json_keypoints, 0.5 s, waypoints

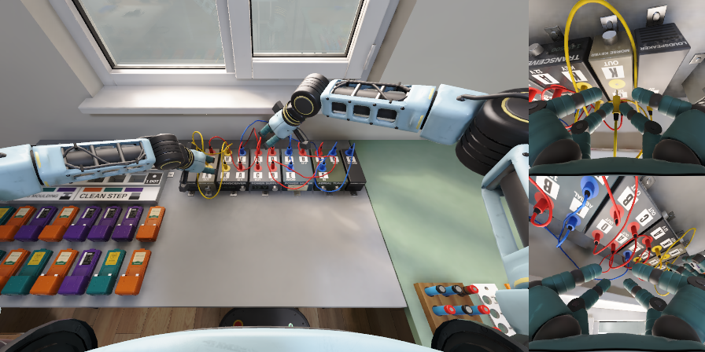R 605 -23 200, 37 34 -87, -67 74 1, 33, tips 19 -24 109, 19 25 109, -19 17 131, -19 -17 131. L 573 207 100, 52 -10 -85, 17 99 -2, 32, tips 19 24 109, 19 -24 109, -19 -12 132, -19 11 131. Base. Head 0 53. Camera 129 1 636, 60 0 -80, 0 -100 0
{"right": {"points": [561.2, -63.6, 304.2, 622.8, -42.2, 200.1, 587.5, -3.3, 200.4], "thumb": [18.6, -24.2, 109.1], "index": [18.6, 24.6, 109.3], "middle": [-18.6, 17.1, 131.2], "ring": [-18.6, -17.0, 131.2]}, "left": {"points": [510.7, 219.4, 202.0, 577.3, 232.6, 99.7, 568.4, 181.6, 100.5], "thumb": [18.6, 23.9, 109.2], "index": [18.6, -24.1, 109.0], "middle": [-18.6, -12.0, 131.8], "ring": [-18.6, 10.8, 131.4]}, "base": [0.0, 0.0, 0.000], "head": [0.001, 0.925]}

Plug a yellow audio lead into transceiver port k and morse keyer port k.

{"right": {"points": [561.0, -63.4, 304.3, 622.4, -41.7, 200.2, 587.6, -3.5, 200.5], "thumb": [18.6, -24.2, 109.3], "index": [18.6, 23.8, 109.3], "middle": [-18.6, 17.1, 131.3]}, "left": {"points": [511.0, 218.6, 198.8, 577.6, 232.0, 96.5, 568.7, 180.7, 97.3], "thumb": [18.6, 24.0, 109.3], "index": [18.6, -24.3, 109.1], "middle": [-20.6, -0.6, 127.4], "ring": [-19.6, -0.9, 126.8]}}
